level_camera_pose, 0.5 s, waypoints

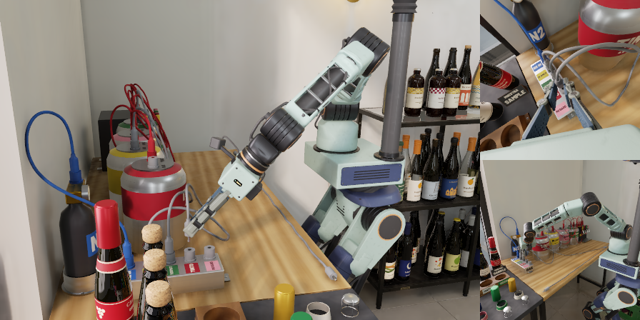R -96 420 899, -64 76 6, 11 1 99, 16. Base. Camera 551, 0 29 96, 100 0 0
R476605475436576506511501599016 B500500500

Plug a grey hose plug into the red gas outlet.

R476611475436576507511500599008
